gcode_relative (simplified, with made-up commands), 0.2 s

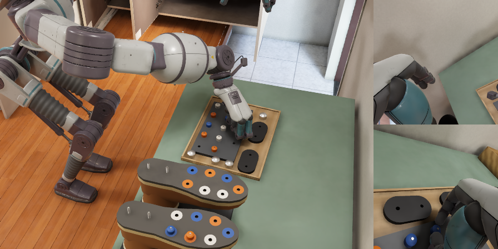R 804 -278 21, 1 0 -100, 65 -76 0, 6, tips 24 39 133, 27 77 135, 9 54 93. L 761 -25 346, 0 0 -100, -100 0 0, 119, tips 22 14 152, 30 -130 154, 6 -130 154. Base. Camera 922 -1331 1052, -19 70 -69, 97 26 0

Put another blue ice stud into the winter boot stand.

T1 G91 G1 X0.3 Y-0.3 Z-2.2 A0.0 B0.0 C0.0 S1.5
T1 M100 (thumb) 0.0 -1.2 0.0
T1 M100 (index) 0.0 -2.8 0.1
